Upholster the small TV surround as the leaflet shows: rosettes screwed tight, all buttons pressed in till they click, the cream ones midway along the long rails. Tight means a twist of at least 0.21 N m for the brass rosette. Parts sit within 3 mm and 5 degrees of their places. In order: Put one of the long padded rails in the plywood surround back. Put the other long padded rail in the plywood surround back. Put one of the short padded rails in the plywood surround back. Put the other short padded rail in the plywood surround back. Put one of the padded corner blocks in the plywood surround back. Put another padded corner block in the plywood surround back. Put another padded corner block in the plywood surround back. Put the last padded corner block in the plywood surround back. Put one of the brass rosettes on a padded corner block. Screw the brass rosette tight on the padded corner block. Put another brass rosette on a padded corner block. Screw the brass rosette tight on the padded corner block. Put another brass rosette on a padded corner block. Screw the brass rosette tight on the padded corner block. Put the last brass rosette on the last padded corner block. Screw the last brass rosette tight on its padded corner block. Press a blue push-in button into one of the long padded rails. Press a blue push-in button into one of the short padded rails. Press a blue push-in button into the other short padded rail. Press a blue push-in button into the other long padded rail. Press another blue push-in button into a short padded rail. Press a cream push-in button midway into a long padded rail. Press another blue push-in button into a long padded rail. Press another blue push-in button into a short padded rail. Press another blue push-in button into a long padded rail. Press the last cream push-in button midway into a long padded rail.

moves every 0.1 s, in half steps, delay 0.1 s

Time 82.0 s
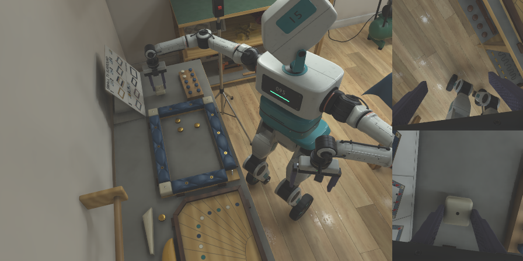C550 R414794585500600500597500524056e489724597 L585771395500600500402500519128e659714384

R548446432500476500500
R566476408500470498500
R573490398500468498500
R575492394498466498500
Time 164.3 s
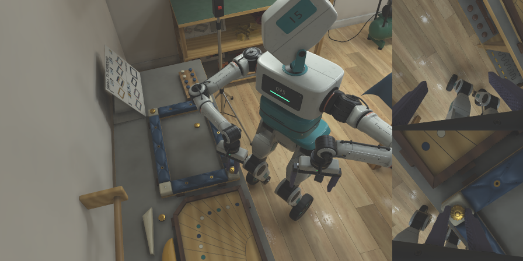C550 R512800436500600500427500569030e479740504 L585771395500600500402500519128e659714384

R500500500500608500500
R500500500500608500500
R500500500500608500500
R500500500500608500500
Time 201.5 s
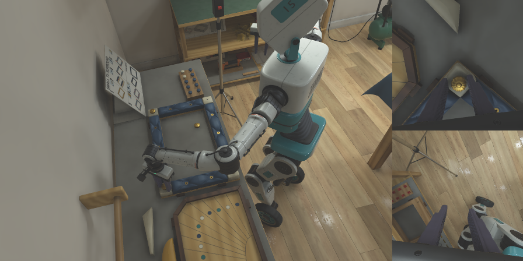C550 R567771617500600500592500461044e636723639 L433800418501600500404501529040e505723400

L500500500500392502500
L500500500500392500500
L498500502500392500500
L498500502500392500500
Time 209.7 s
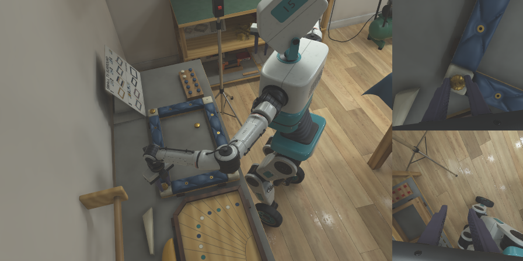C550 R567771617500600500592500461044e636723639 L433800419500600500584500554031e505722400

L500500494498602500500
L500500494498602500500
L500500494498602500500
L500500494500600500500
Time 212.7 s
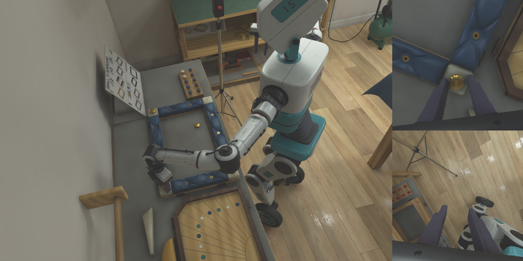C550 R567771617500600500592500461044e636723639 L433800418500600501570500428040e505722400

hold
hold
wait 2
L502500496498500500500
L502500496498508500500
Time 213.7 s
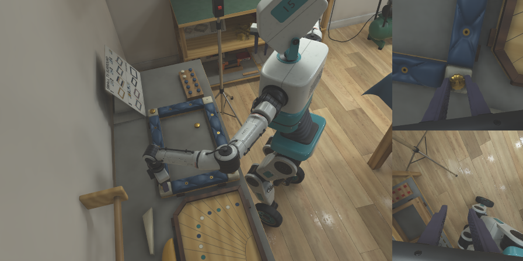C550 R567771617500600500592500461044e636723639 L433800418500600501534501406031e505722400

L504500496498560500500
L504500496498522500500
hold
L504500494
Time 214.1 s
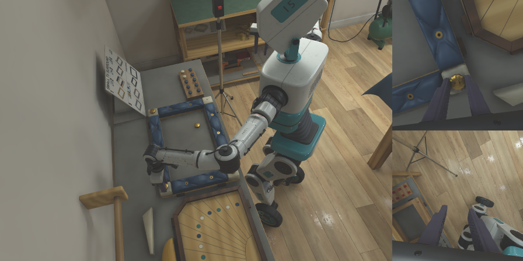C550 R567771617500600500592500461044e636723639 L433800419499600501499501400031e506722400

L504500494498500498510
L504500494498500498509
hold
hold
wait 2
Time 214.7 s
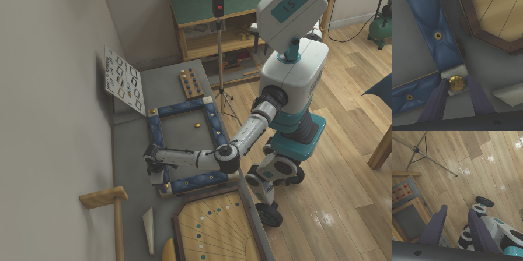C550 R567771617500600500592500461044e636723639 L433800418500600500499500400040e506722400

L500500500500494500500
L500500500500456500500
L500500500500416500500
L500500500500400500500
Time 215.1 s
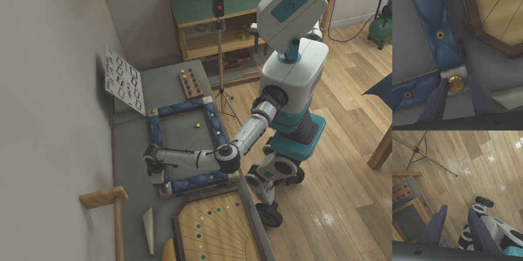C550 R567771617500600500592500461044e636723639 L433800418500600500522500402040e506722400

L500500500500398500500
L498500500500396500500
L498500500500396500500
L500500500500396500500
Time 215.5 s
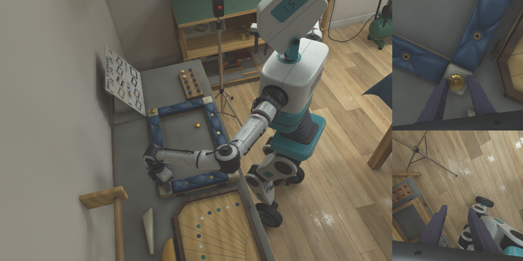C550 R567771617500600500592500461044e636723639 L433800418500600500584500446040e505722400

L500500502500396500500
L500498500500396500500
L500500500500398500500
L500500500498398500500
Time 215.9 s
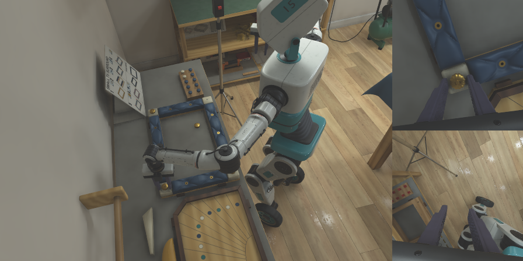C550 R567771617500600500592500461044e636723639 L433800418500600500599500513040e506722400

L500500500500404500500
L502500500500440500500
L502500500500478500500
L500500500
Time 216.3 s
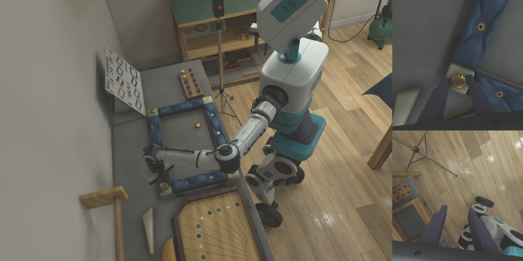C550 R567771617500600500592500461044e636723639 L433800418500600500571501571040e506721400

L500500500500502500460
hold
hold
hold
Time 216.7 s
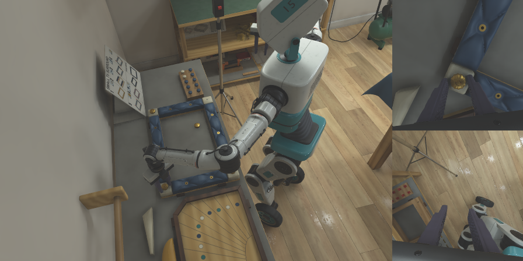C550 R567771617500600500592500461044e636723639 L433800418500600500571500571034e506721400

hold
hold
L498500498500506500500
L498500498500542500500
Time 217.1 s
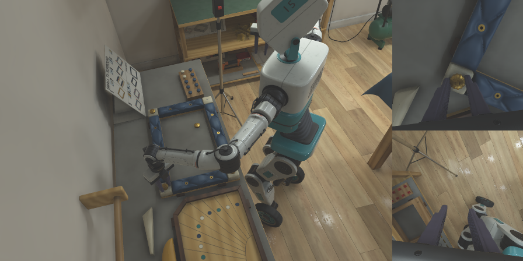C550 R567771617500600500592500461044e636723639 L433800418500600500572500569031e506721400

L498500498500582500500
L498500498500600500500
L498500498500604500500
L500500498500602500500
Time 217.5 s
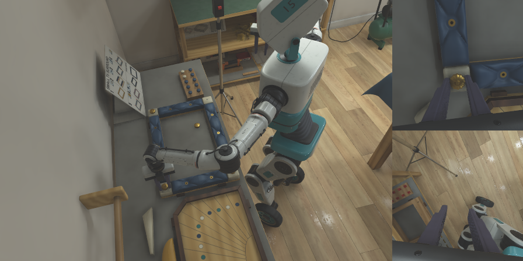C550 R567771617500600500592500461044e636723639 L433800418500600500600500507031e505722400

L500500498500602500500
L500500498500604500500
L502500498500604500500
L502500498500602500500
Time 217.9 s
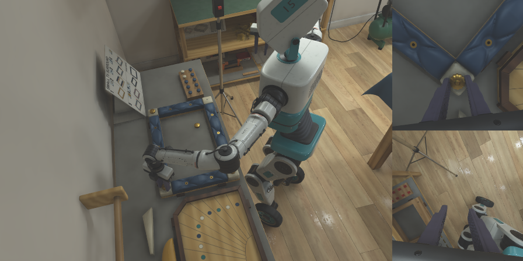C550 R567771617500600500592500461044e636723639 L433800418500600500575500434031e505722400

L502500498500602500500
L502500498500602500500
L504500496500596500500
L504500496500560500500
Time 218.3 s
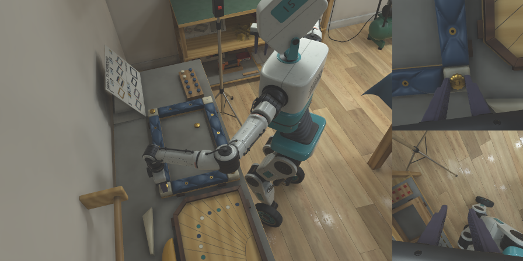C550 R567771617500600500592500461044e636723639 L433800418499600500509500400031e505722400

hold
L504500494500504498500
hold
hold
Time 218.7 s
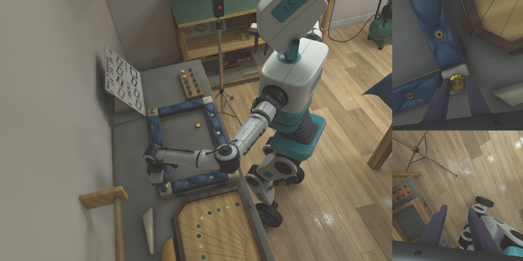C550 R567771617500600500592500461044e636723639 L433800419499600501499501400031e505722400

L504500494500498498510
L504500494500498498509
hold
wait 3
L500500502
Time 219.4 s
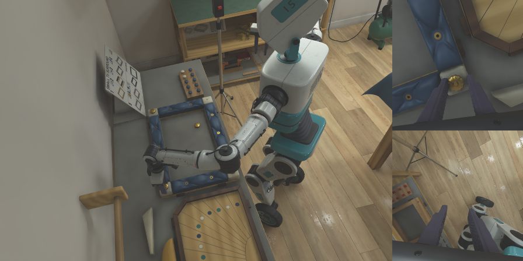C550 R567771617500600500592500461044e636723639 L433800417500600501500501400040e506722400

L500500504
L500500506500492500500
L500500506500458500500
L500500502500420500500
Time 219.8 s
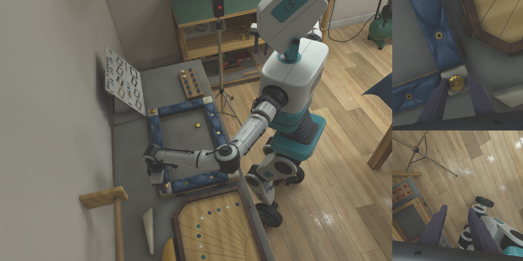C550 R567771617500600500592500461044e636723639 L433800418500600500503500400040e505722400

L500500500500404500500
L500500500500402500500
L500500500500400500500
L500500500500400500500
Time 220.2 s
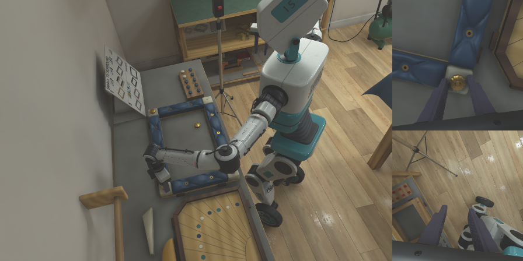C550 R567771617500600500592500461044e636723639 L433800419500600501571501430040e505722400

L500500500500400500500
L500500500498400500500
L500500500498402500500
L500500500500402500500
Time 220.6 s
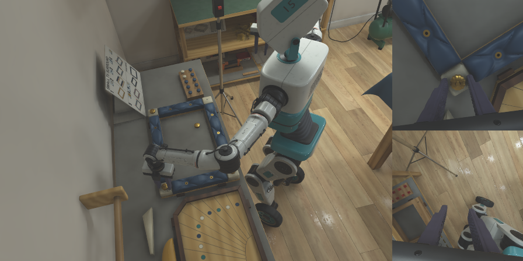C550 R567771617500600500592500461044e636723639 L433800418499600500599501489040e505722400

L500500500502400500500
L500500500500400500500
L500500500500400500500
L500500500500400500500
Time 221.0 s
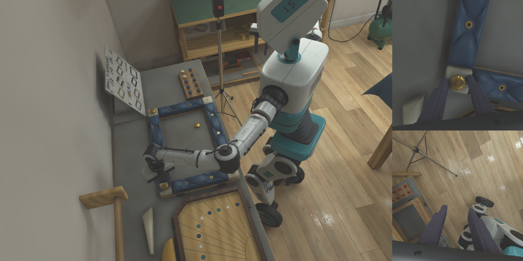C550 R567771617500600500592500461044e636723639 L433800419500600500574501568040e505722400

L502500500500402500500
L502500500500402500500
L500500500500400500500
L500500500500408500500
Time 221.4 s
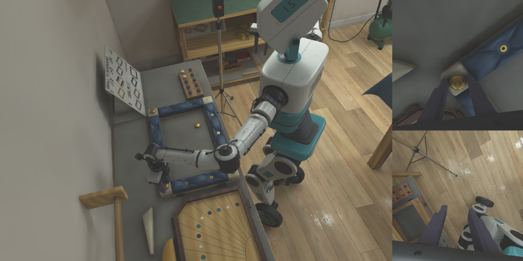C550 R567771617500600500592500461044e636723639 L433800419500600499507501600040e505722400

L500500500500444500500
L500500500500480500500
L500500500
L500500500500500500460
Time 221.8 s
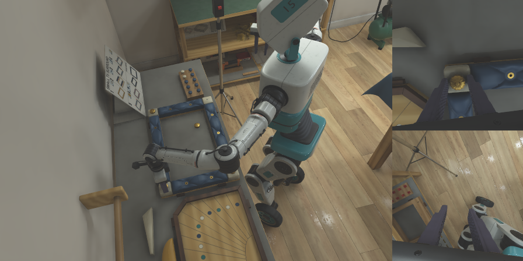C550 R567771617500600500592500461044e636723639 L433800419500600499472501596040e505722400

hold
hold
hold
hold
hold
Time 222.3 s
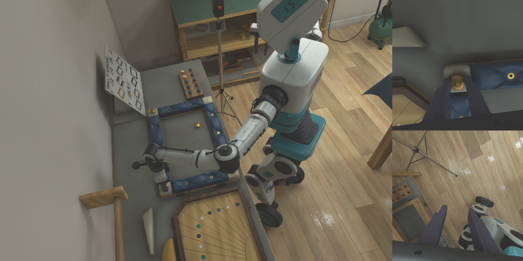C550 R567771617500600500592500461044e636723639 L433800419500600499472501596030e505722400

L500500500502508500500
L500500500502542500500
L500500500500578500500
L500500500500596500500
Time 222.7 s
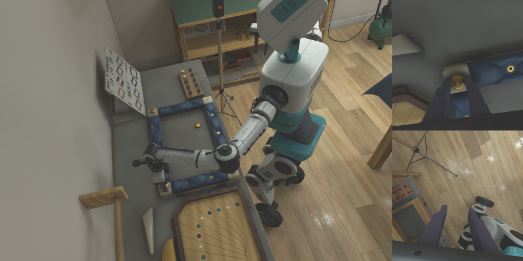C550 R567771617500600500592500461044e636723639 L433800419500600499503501600030e505722400

L500500500500600500500
L500500500500600500500
L500500500500598500500
L500500500500598500500
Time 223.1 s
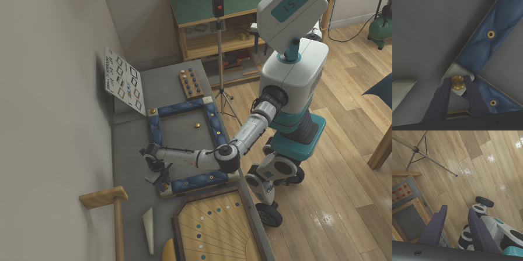C550 R567771617500600500592500461044e636723639 L433800418499600500571501571030e505721400

L500500500500600498500
L500500500500600498500
L500500502500600500500
L500500502500602500500
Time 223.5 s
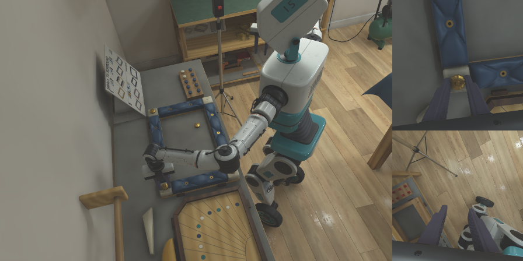C550 R567771617500600500592500461044e636723639 L433800419499600500600501505031e505721400

L500500500500602498500
L500500500502602500500
L500500500500600500500
L500500500500602500500
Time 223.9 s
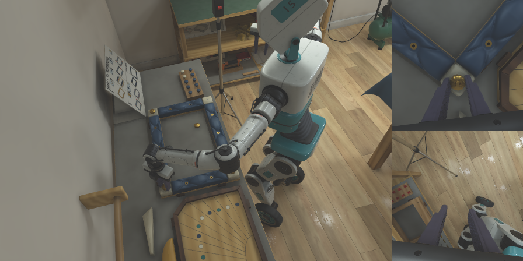C550 R567771617500600500592500461044e636723639 L433800419500600500576500435032e505722400

L500500500500602500500
L500500500500602500500
L500500500500596500500
L500500500502560500500
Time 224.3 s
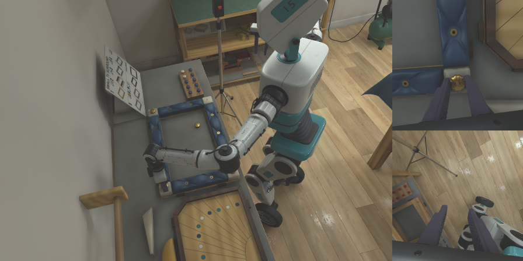C550 R567771617500600500592500461044e636723639 L433800419500600500512500401031e505722400

hold
L500500500500506500500
hold
L500500500500502500513
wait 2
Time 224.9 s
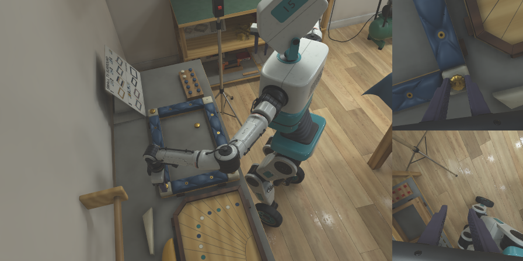C550 R567771617500600500592500461044e636723639 L433800419500600501503501400031e505721400

hold
hold
hold
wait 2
L500468500
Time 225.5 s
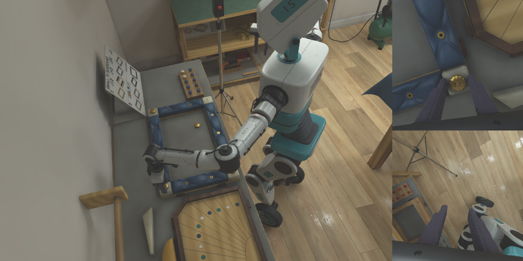C550 R567771617500600500592500461044e636723639 L433800419500600501503501400044e505721400

L504440508500496500500
L516448545498472500500
L529472583500446500503
L536484604500432500500
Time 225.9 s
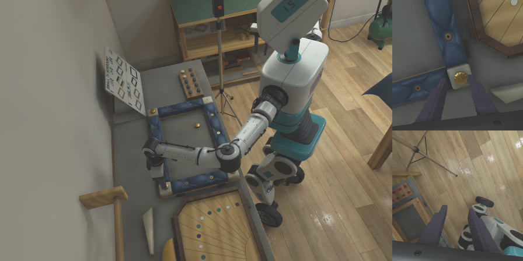C550 R567771617500600500592500461044e636723639 L435791423500600500512500401044e506719400

L540486610500428498500
L541488614502426498500
L539490614502424500500
L539492612500424500500
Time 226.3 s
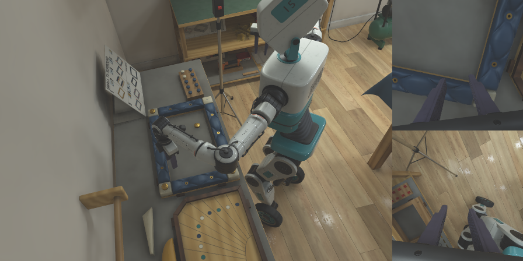C550 R567771617500600500592500461044e636723639 L444787450499600500566500425047e502729403

L539496612500424498500
L539500614502424498500e451562562
L541504614502426498500e451530564
L541506612500426500500e451510566
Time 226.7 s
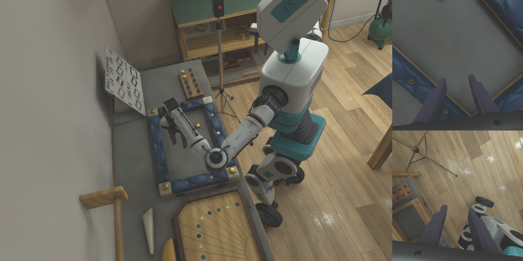C550 R567771617500600500592500461044e636723639 L453787475499600500596501473047e491742416

L539508612500424500500e453500566
L539512614502424498500e455494570
L539514612502426498500e459494574
L536514600502432500500e467500575
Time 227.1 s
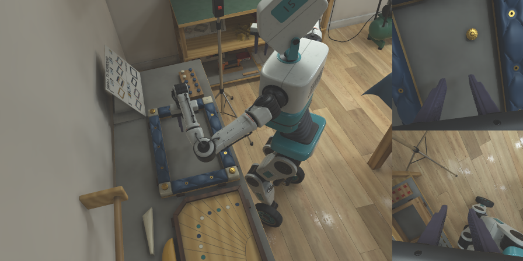C550 R567771617500600500592500461044e636723639 L462789499500600499596501529047e481741432

L532518587502442500500e475502567
L525536567502454498500e484502549
L516556547502468500500e493510534
L507564524502484500500e501524514
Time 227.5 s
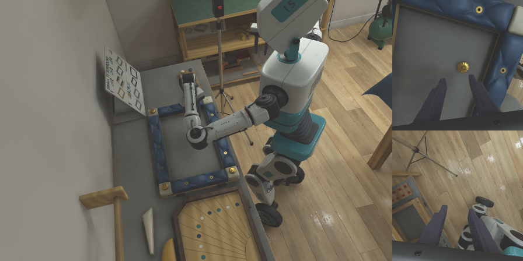C550 R567771617500600500592500461044e636723639 L468795517500600499577501564047e477742445

L504558506e506524500
L500534498
L500512498
hold
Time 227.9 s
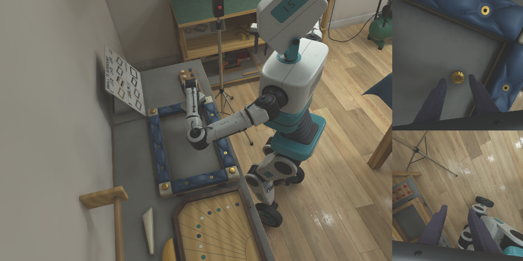C550 R567771617500600500592500461044e636723639 L469805519500600500574500568047e478745445

hold
L498514502
L500528504
L500528504
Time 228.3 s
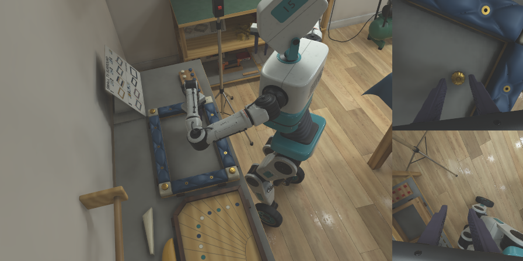C550 R567771617500600500592500461044e636723639 L469806519500600500574500567047e478746444

L500522502500498500500
L500512500
L500504500
hold
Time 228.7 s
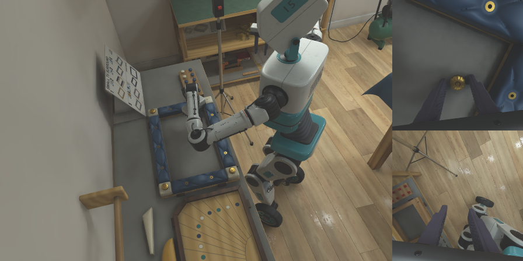C550 R567771617500600500592500461044e636723639 L469811519500600500573500568047e478748445

L500500500500500500460
L500500500500500500460
L500500500500500500460
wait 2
L500500500500500500469
